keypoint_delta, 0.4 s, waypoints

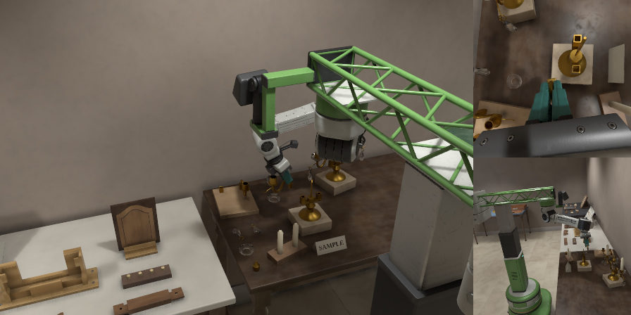R 168 963 1516, 40 88 25, 51 1 -86, 9. Base. Camera 1947, -1 49 87, 100 3 0

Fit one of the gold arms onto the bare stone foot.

R539500480518500470502500482 B501500500
